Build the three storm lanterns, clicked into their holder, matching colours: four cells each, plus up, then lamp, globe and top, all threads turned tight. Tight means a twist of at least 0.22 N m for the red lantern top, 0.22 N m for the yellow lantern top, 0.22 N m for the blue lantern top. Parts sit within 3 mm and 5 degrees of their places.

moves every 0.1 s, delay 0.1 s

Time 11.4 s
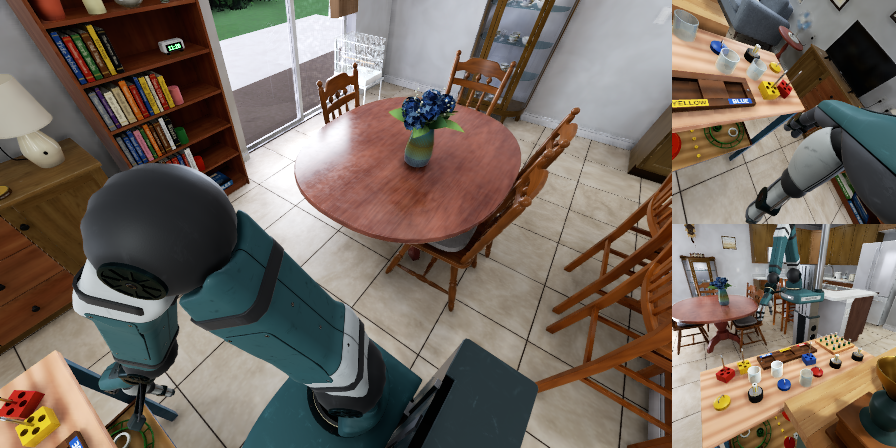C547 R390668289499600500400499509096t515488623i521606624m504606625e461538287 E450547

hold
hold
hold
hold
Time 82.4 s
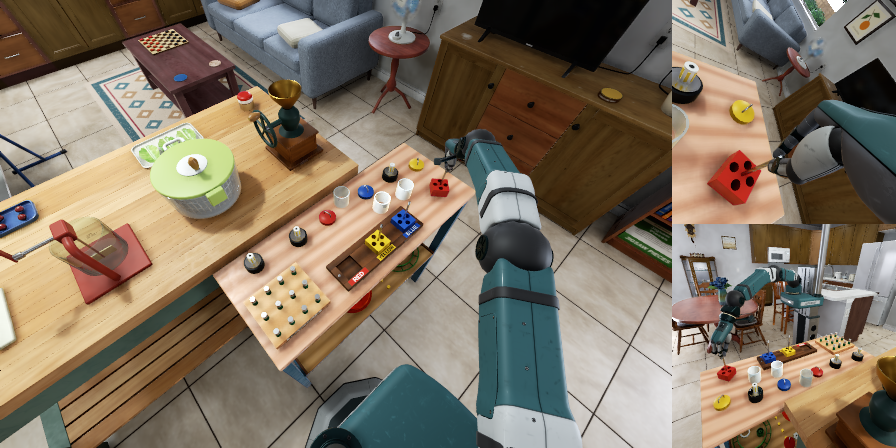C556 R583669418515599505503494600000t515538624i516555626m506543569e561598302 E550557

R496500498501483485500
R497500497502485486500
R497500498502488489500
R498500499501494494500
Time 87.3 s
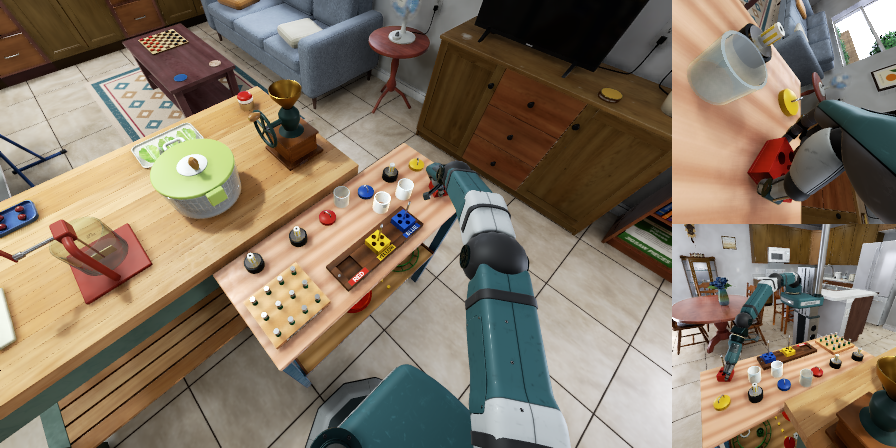C556 R580692417534594511475498597037t515512624i515583626m506544574e559609304 E550557

Rt500502500i500497500m499500500
Rt501511499i501489499m500500498
R500499500499502502500t501519497i502480497m500500497
R501499501499504504500t501517497i502483497
R501499501499505504500t500514498i501485498m500500497
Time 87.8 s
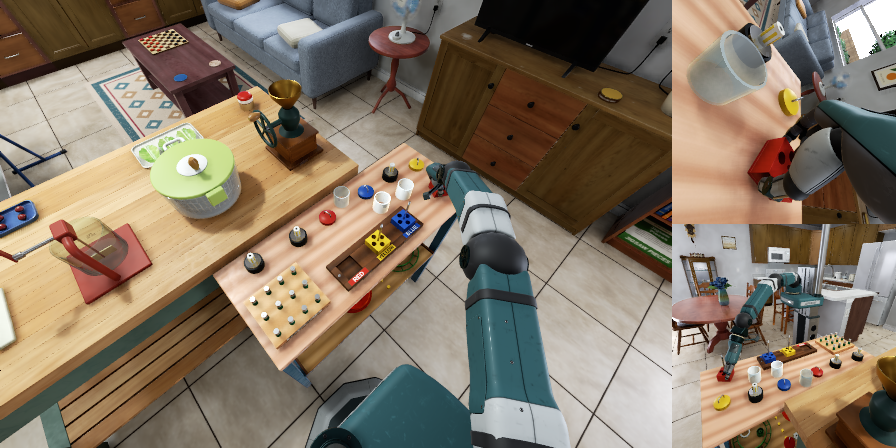C556 R580692417533594510477498597033t515514624i515580626m506544572e559609304 E550557

R501500500499504504500t500509499i500491499
R500499500t500503500i500497500m500500501
Rt500499500i500501500
R500499500t500497500i500503500
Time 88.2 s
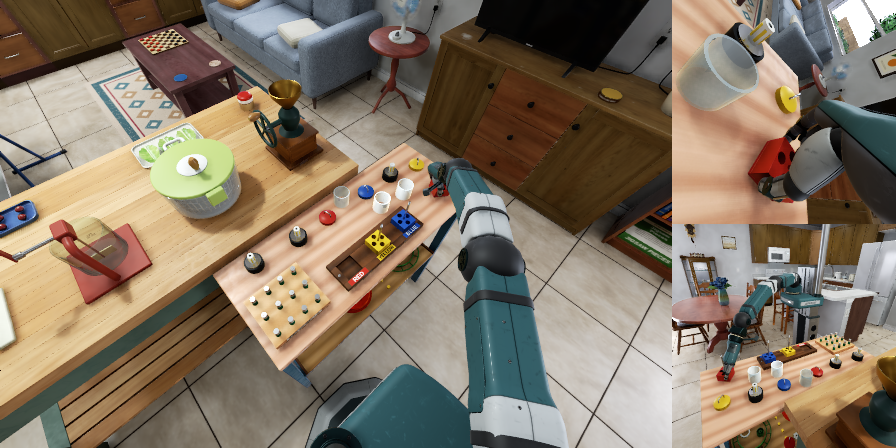C556 R580692417528596507482498598034t515513624i515580625m506544569e559612304 E550557

Rt500496500i500505500
Rt500494500i500507500m500500502
Rt500496500i500504500m500500503
hold
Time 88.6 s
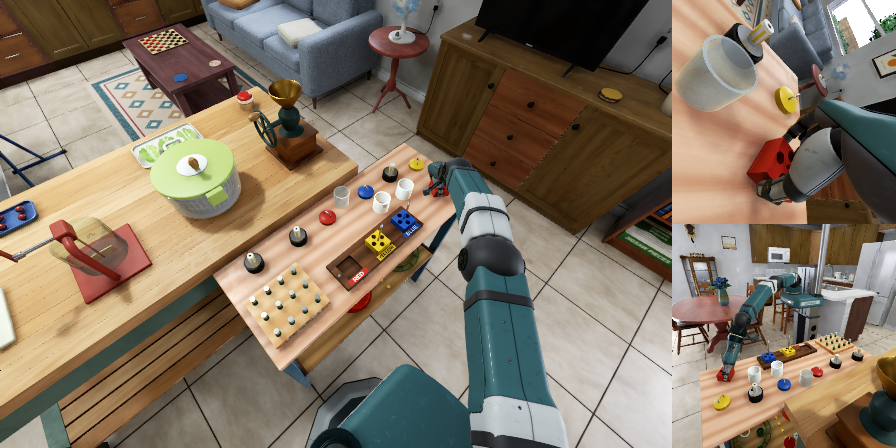C556 R580692417528596507482498598041t515509624i515585626m506544571e559612304 E550557

hold
R501500499501498498500m500500501
R501500499501496496500
R501500499501495495500
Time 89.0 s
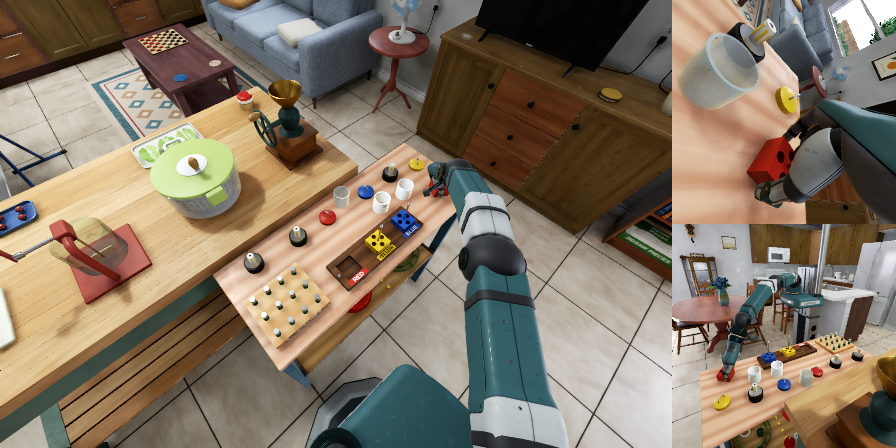C556 R581692417531595509479498598044t515507624i515587625m506544574e559610304 E550557

R501501499501495495500t500505500i500495500
R501500499501497497500
Rt500505500i500496500
Rt500504500i500495500
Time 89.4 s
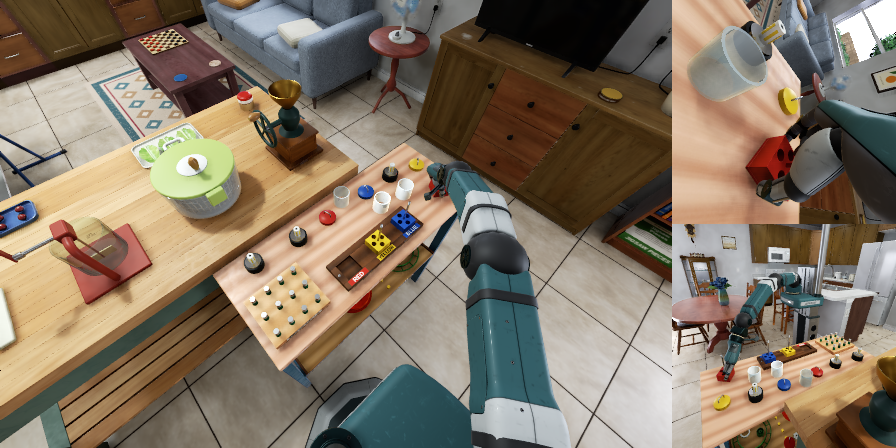C556 R581692417535593511474498597038t515510624i515583625m506544574e559609304 E550557

Rt500503500i500495500
Rt500503500i500500499
Rt501515498i501485498m500500499
Rt503533493i504468492m500500497
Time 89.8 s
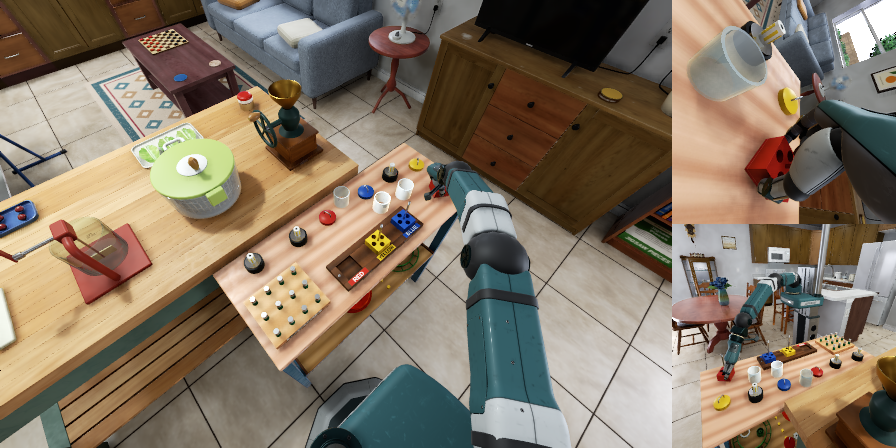C556 R581692417535593511474498597035t515513624i515581625m506544574e559608304 E550557

R500498500t504545485i506455484
R500493500m500500497
R499485500t505546484i506455483m500500497
R494473498500499500500m500500497
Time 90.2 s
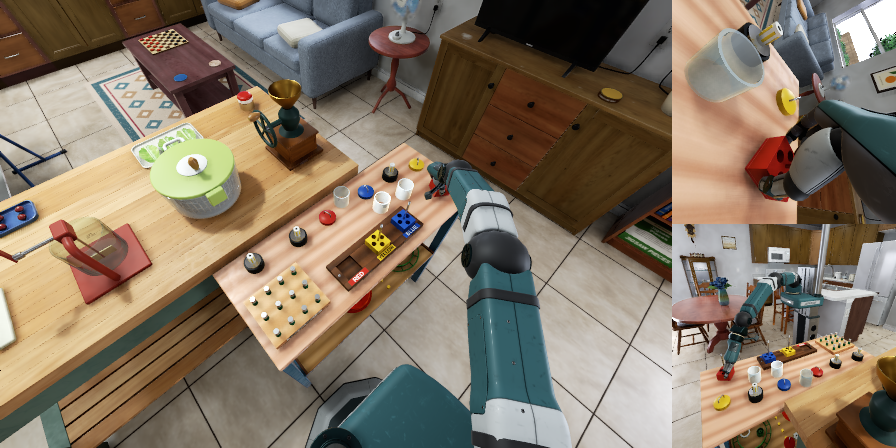C556 R581690417535593511474498597031t515515624i514579625m506544571e559608304 E550557

R487465495500498500500t504546483m500500497
R475467490500496500500
R463475485500495500500m500500497
R454485482500494500500
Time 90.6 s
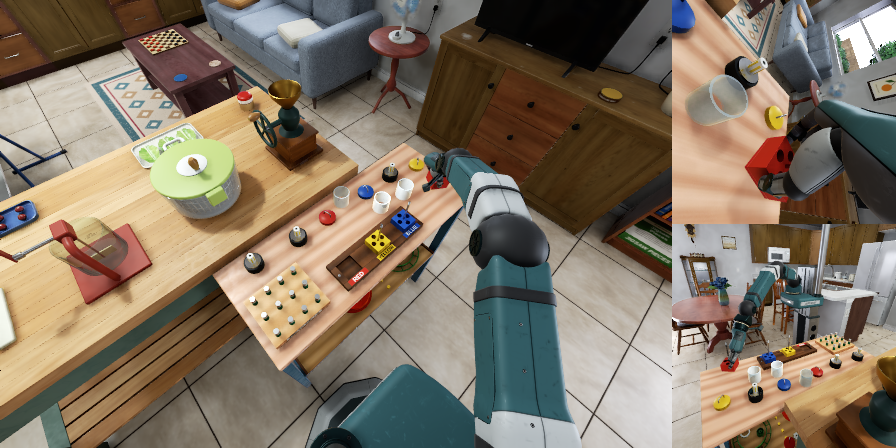C556 R573677414534593513470498595031t516515624i513579625m506544567e556593302 E550557

R448492480499492500500i508454483m500500497
R446497478499492500500
R446499476500492500500
R448500472500492500500t502545483m500501498
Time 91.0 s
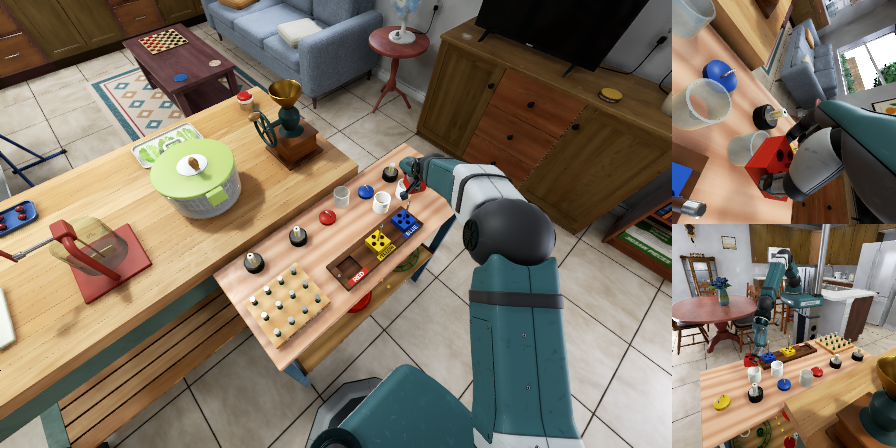C556 R551674405533593517460498591031t516516624i515579625m506544564e547578298 E550557

R449500469499492500500
R451500466499492500500
R454501462500492500500
R457500458500493501500
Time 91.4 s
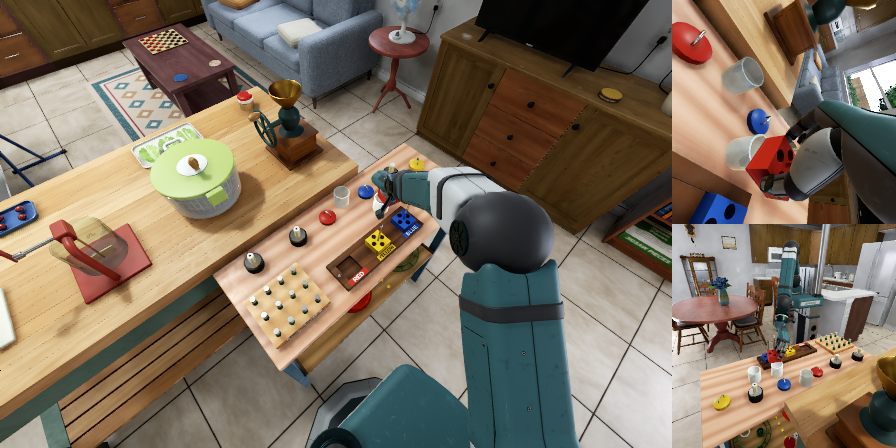C556 R529674391531593521448498586031t514516624i515579625m506545562e538568292 E550557

R461500455499493501500
R466500451499493500500
R471500448499493500500
R474500447499493500500
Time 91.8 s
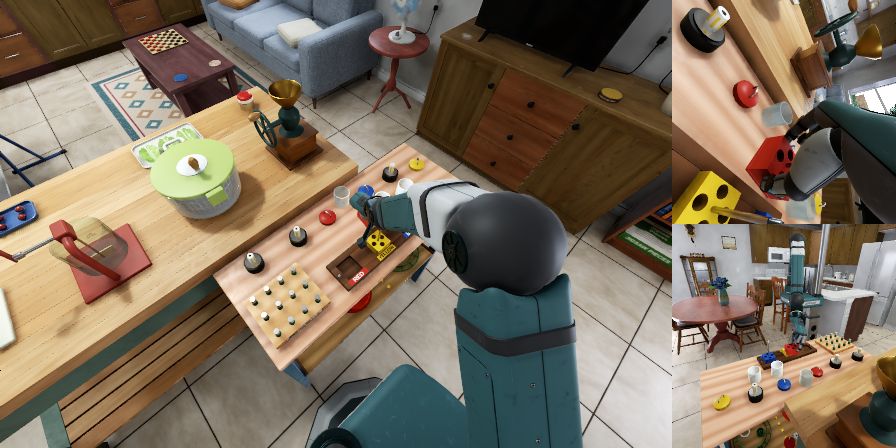C556 R514675370528593524439498579031t514516624i515579625m506545562e531558284 E550557

R476502446499493500500
R478505447500493500500
R479508451500493500500
R483515462499494500500
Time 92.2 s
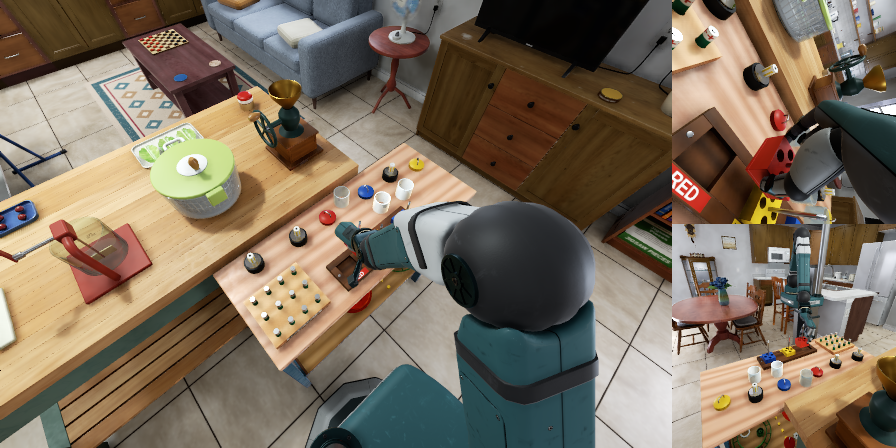C556 R504676347525593527431498572031t514516624i515579625m506545562e527550275 E550557

R488520473499496500500
R494520485
R497516495
R499510499
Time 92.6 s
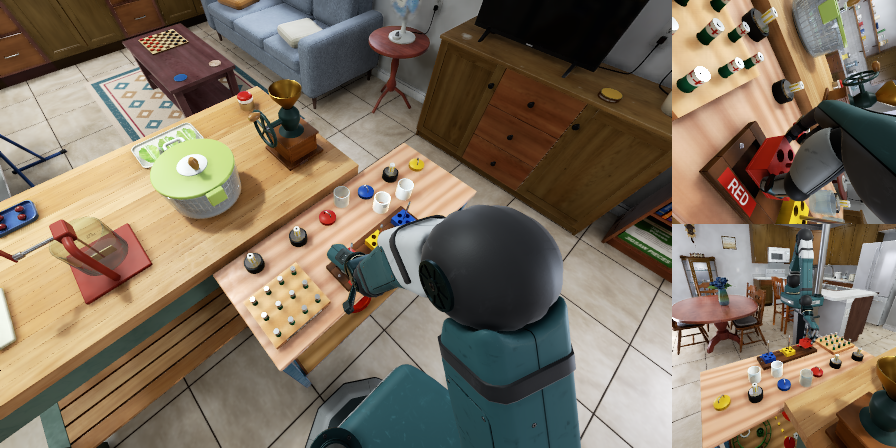C556 R500684337524593528427498569031t514516624i515579625m506545562e523551275 E550557

R500504500500500500500
hold
hold
R500501499500501501500
R501503499500502502500t505545483
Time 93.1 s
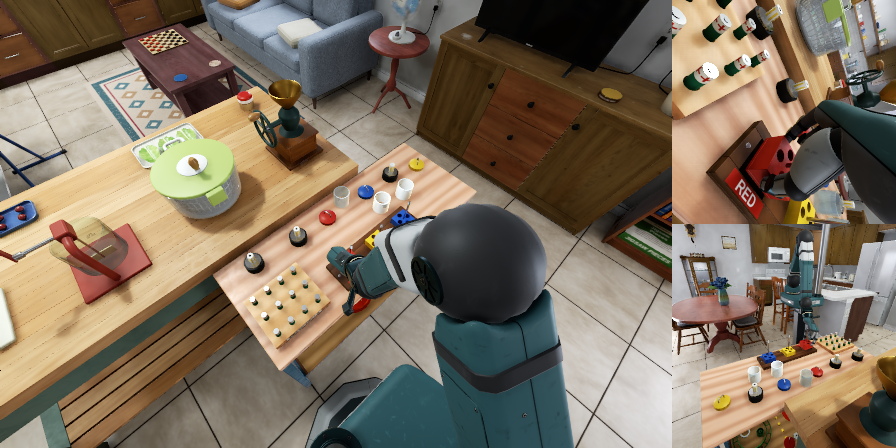C556 R500686338524593528427498569031t514516624i515579625m506545562e522553277 E550557

R501503500
R501503500
R500504500
R500506500
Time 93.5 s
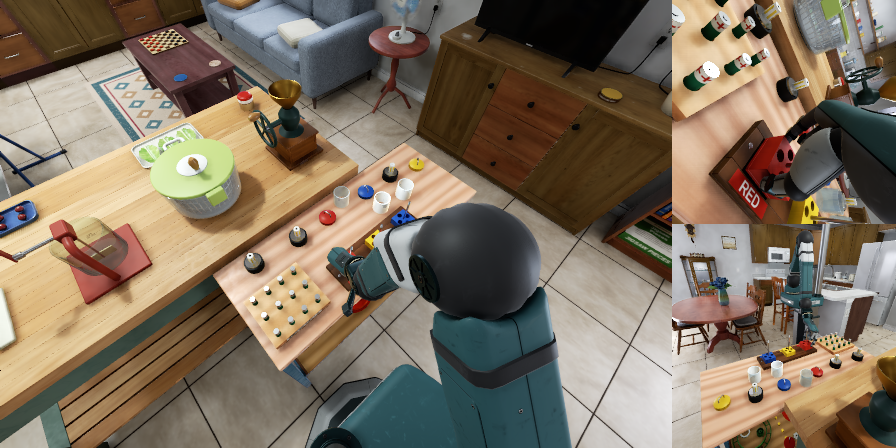C556 R500687337523593527429497570031t514516624i515579625m506545562e521555278 E550557

hold
hold
hold
R500501499
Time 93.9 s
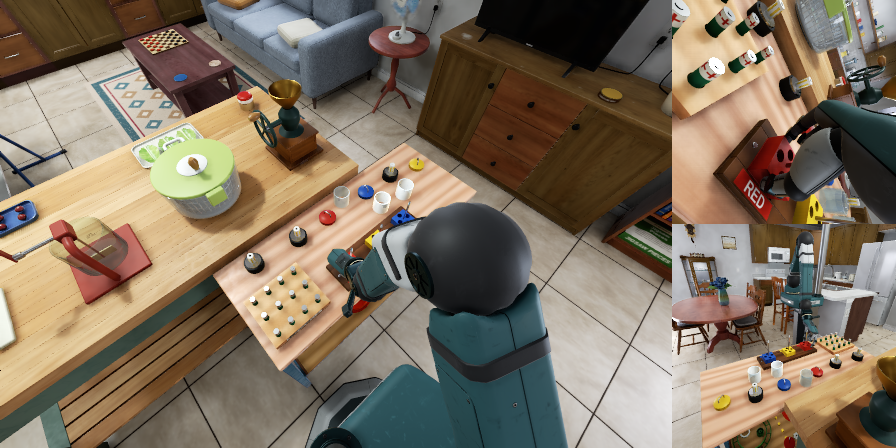C556 R500689337523594527429497570031t514516624i515579625m506545562e521556279 E550557

R500503499
R500503500
R500503500t506545483
hold
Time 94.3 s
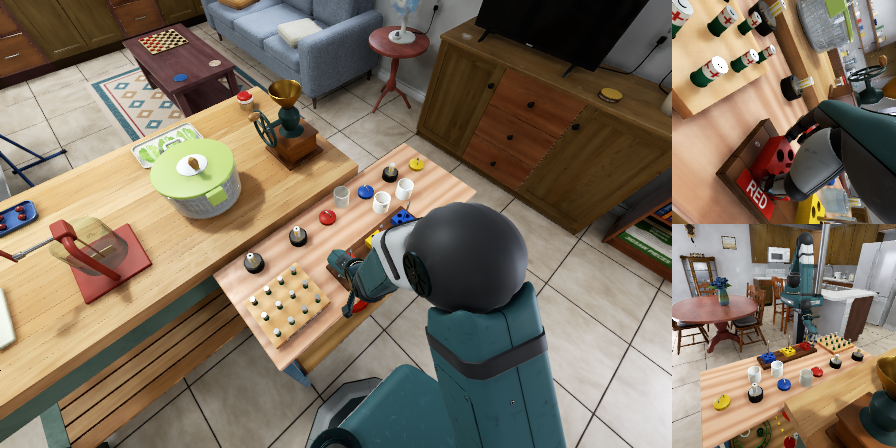C556 R500690337523594527429497570031t514516624i515579625m506545562e521557280 E550557

hold
Rt504535490i504464490
Rt501512498i501487498
Rt500499500i500501500
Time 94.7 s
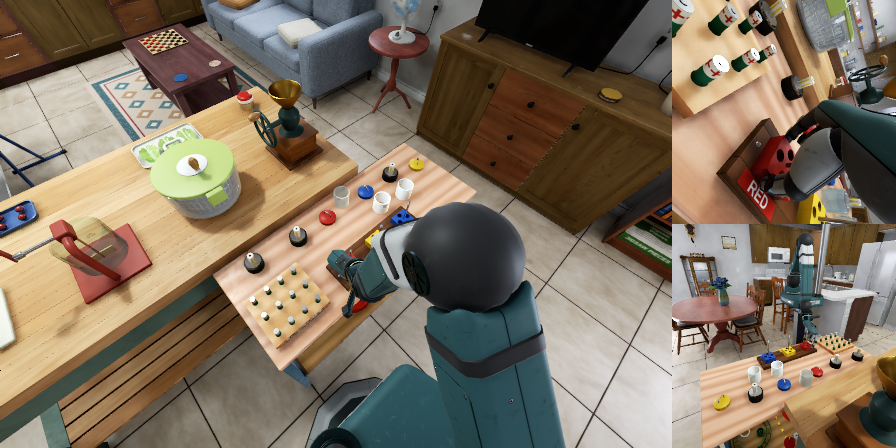C556 R500690337523593527429497570032t514516624i515579625m506545562e521557280 E550557

Rt500497500i501503500
Rt500496500i500505500
Rt501491499i501508500m500499505
Rt501494500i500506500m500499506
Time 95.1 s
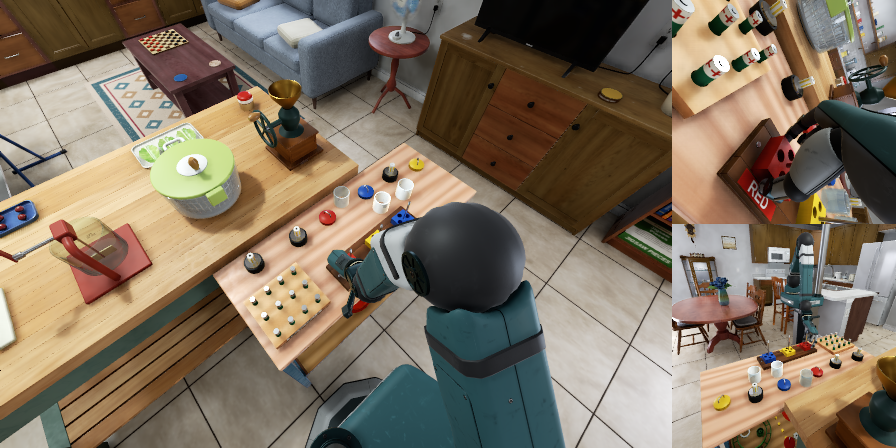C556 R500690337523594527429497570037t514512624i515583625m506545562e521557280 E550557

R500500500t501498500i500499500m500500506
Rm500500506
Rt500502500m500500506
hold
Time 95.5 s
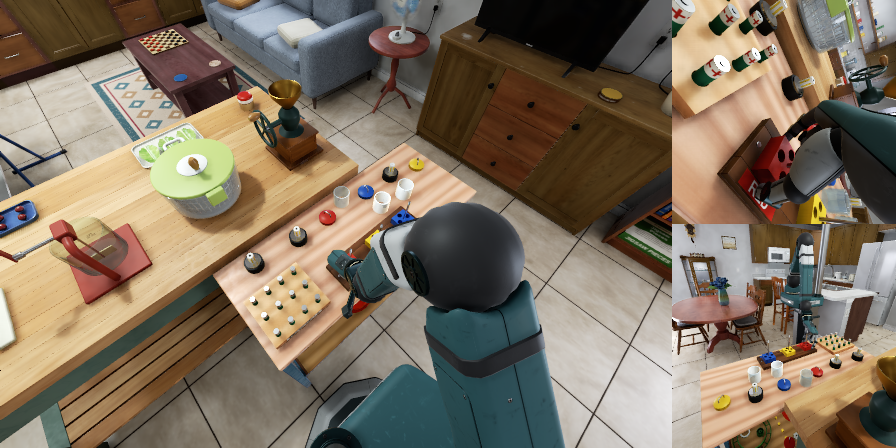C556 R500691337523594527429497570043t515507624i515586625m506544570e521557280 E550557

hold
R500499500
R500496500
R500492499
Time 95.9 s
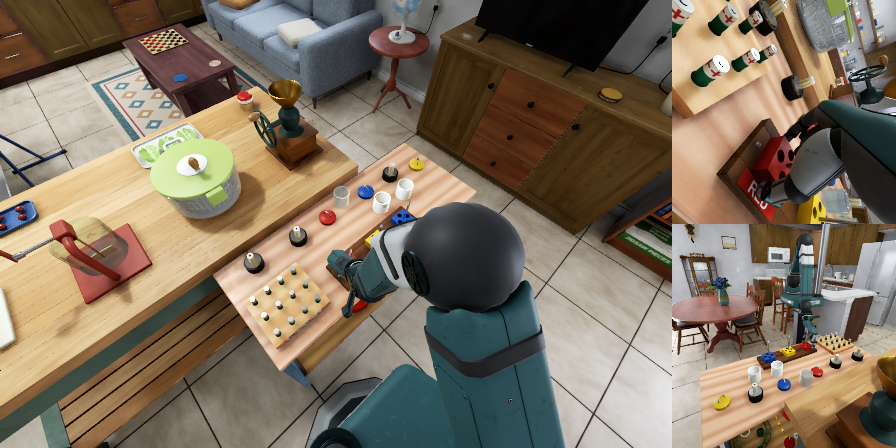C556 R499690337523593527429497570042t515508624i515585625m506544574e521557280 E550557

R500490499
R500491500t500506500i500494500
R501495500t500511500
Rt500505500i500495500
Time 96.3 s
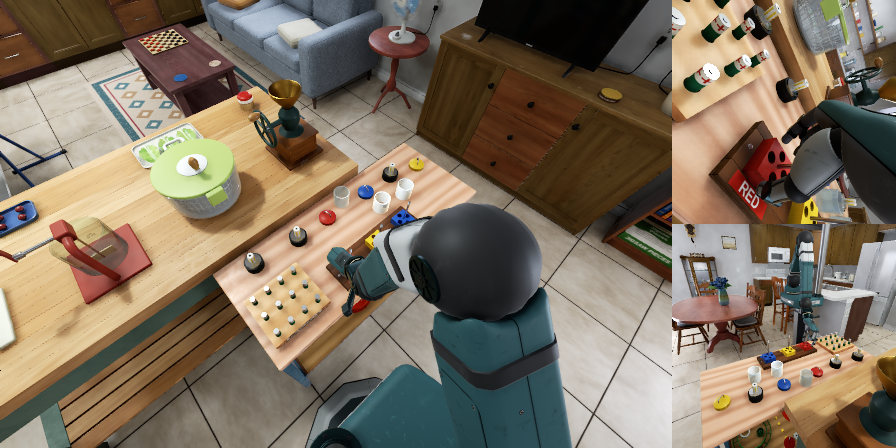C556 R499687337523593527429497570037t515511624i515582625m506544574e521554278 E550557

R500500500t500503500i500495500
Rt500502500i500495500
Rt500503500
Ri500496500
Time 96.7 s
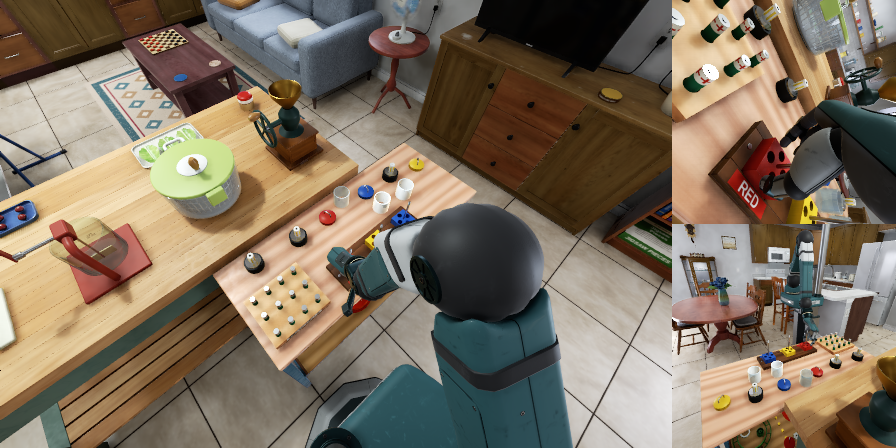C556 R499686337523594527429497570028t515517624i515576625m506544574e522554277 E550557

Rt502516498i502484497m500500498
Rt501506499i501494499m500499500
R500504499t500498500i500502500m500500501
R501508499
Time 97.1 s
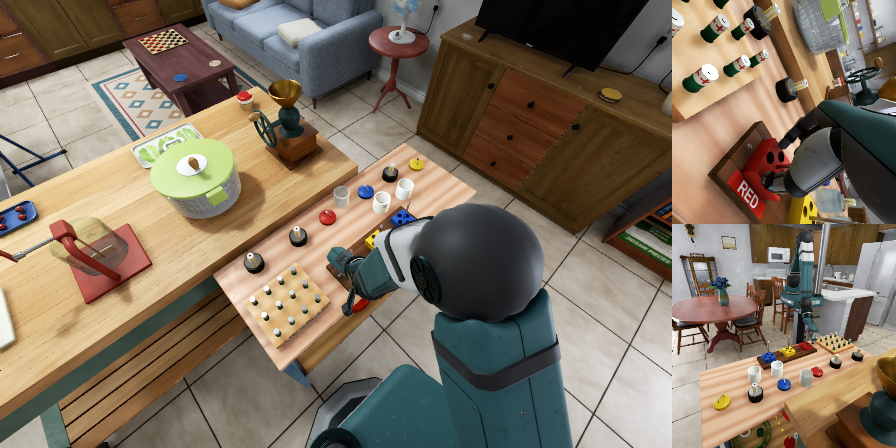C556 R499687337523593527429497570023t515520624i516573625m506543573e522554277 E550557

R501511500t500498501i499502501
R500514500t501497501i499502500
R500517500i500502501
R500520501t503496502
